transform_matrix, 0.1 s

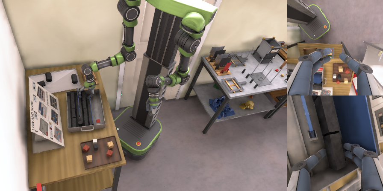R 407 -327 33, 52 -5 -85, 58 -71 40, 45, tips 0 -31 145, 12 30 147, -12 33 147. L 340 222 263, 0 0 -100, 64 77 0, 21, tips 0 20 146, 12 -18 146, -12 -19 147. Base. Camera 1219 543 1484, -60 -27 -76, -56 81 16
right matrix: 0.624 0.584 0.519 0.407 0.706 -0.706 -0.054 -0.327 0.335 0.400 -0.853 0.033; gripper: 0.045; thumb: 0.000 -0.031 0.145; index: 0.012 0.030 0.147; middle: -0.012 0.033 0.147
left matrix: -0.767 0.642 0.002 0.340 0.642 0.767 0.000 0.222 -0.001 0.001 -1.000 0.263; gripper: 0.021; thumb: 0.000 0.020 0.146; index: 0.012 -0.018 0.146; middle: -0.012 -0.019 0.147
base: 0.000 0.000 0.000

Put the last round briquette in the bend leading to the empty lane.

right matrix: 0.624 0.584 0.518 0.403 0.706 -0.707 -0.054 -0.326 0.335 0.399 -0.853 0.039; gripper: 0.046; thumb: 0.000 -0.032 0.145; index: 0.012 0.032 0.147; middle: -0.012 0.032 0.147
left matrix: -0.767 0.642 0.001 0.340 0.642 0.767 0.000 0.222 -0.001 0.000 -1.000 0.263; index: 0.012 -0.019 0.146
